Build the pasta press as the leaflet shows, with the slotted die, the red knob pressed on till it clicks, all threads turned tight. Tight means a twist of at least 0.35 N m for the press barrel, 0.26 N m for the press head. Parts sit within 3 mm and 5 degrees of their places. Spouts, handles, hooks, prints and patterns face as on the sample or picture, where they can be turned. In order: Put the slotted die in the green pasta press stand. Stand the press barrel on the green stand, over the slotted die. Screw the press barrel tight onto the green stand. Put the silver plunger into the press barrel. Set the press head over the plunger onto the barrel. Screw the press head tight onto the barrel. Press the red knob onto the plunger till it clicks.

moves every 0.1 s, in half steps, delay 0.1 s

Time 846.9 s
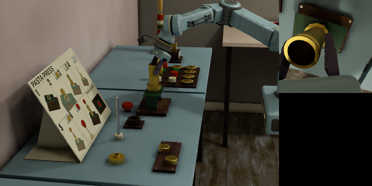C520 R506641704457589485466499594051e593594762

R493502489527418465500e434502443
R492502486529408473500e437506442
R493502484528400482500e446512447
R496502481522396490500e455516455
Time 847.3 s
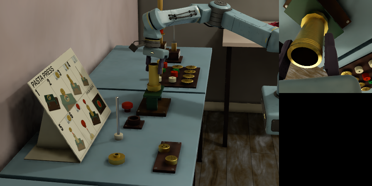C520 R504641702490599488418499558051e579594751

R497502479519394496500e466524467
R501502479512396500500e476536482
R506502480504396500500e482544491
R510502480503394499500e487546494
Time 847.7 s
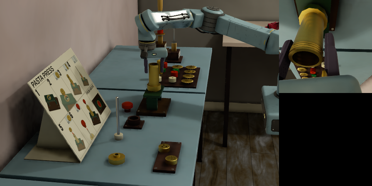C520 R504642697499600498402499483051e571600744

R514500481502392501500e487546494
R517500485500394500500e492544497
R519502488500394500500e494546499
R521502492500394500500e496546500
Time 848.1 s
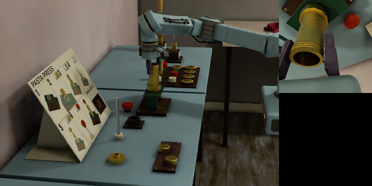C520 R507642694499600499444499417051e569610743

R523500498500396500500e499538502
R518500504500408500500e506516509
R515500507500420500500
R509500508500444500500e512480515
